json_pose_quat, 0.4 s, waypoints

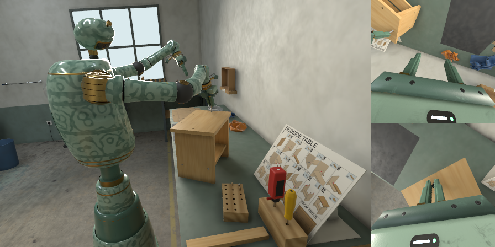R 609 6 1148, 36 21 -91, 51 -86 0, 8. L 592 349 1302, 28 -36 -89, 35 90 -26, 60. Base. Camera 73 -1051 1443, 31 89 -32, 93 -35 -7
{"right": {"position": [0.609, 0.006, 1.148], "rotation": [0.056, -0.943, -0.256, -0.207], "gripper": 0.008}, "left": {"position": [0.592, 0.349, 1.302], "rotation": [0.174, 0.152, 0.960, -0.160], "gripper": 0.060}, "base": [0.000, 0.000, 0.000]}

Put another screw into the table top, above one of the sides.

{"right": {"position": [0.609, 0.007, 1.135], "rotation": [0.053, -0.943, -0.257, -0.207], "gripper": 0.000}, "left": {"rotation": [0.170, 0.147, 0.961, -0.161]}, "base": [0.000, 0.000, 0.001]}
